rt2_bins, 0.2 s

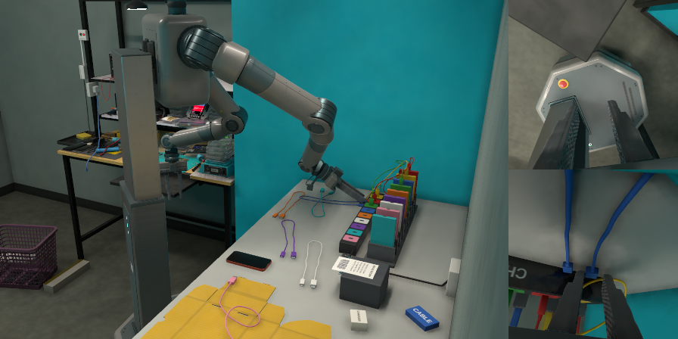R 709 -230 841, 71 -43 -56, 52 86 0, 25. L 86 328 736, -4 -23 -97, 99 -16 0, 40. Base. Camera -393 -1644 1605, 38 86 -35, 91 -41 0

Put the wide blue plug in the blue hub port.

0 129 129 127 128 128 128 206 128 128 128 128 128 128 175 128 128 128
